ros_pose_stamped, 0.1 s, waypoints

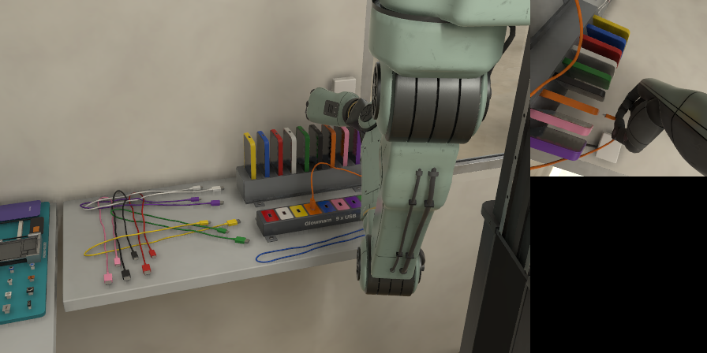R 96 -724 1052, -22 -94 -27, 96 -25 10, 0, tips 22 49 129, 25 63 132, 8 54 75, -14 52 68. Camera 285 672 1612, -2 -88 -47, -100 2 -1
pose: {position: {x: 0.0961, y: -0.7238, z: 1.0523}, orientation: {x: 0.648, y: 0.462, z: -0.454, w: 0.400}}
gripper: {position: 0.0000}
thumb: {thumb_x: 0.0216, thumb_y: 0.0493, thumb_z: 0.1293}
index: {index_x: 0.0254, index_y: 0.0627, index_z: 0.1318}
middle: {middle_x: 0.0081, middle_y: 0.0538, middle_z: 0.0754}
ring: {ring_x: -0.0137, ring_y: 0.0515, ring_z: 0.0675}

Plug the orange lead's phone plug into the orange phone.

pose: {position: {x: 0.0964, y: -0.7246, z: 1.0524}, orientation: {x: 0.649, y: 0.463, z: -0.452, w: 0.399}}
thumb: {thumb_x: 0.0246, thumb_y: 0.0647, thumb_z: 0.1200}
index: {index_x: 0.0281, index_y: 0.0476, index_z: 0.1215}
middle: {middle_x: 0.0081, middle_y: 0.0542, middle_z: 0.0751}
ring: {ring_x: -0.0137, ring_y: 0.0525, ring_z: 0.0667}
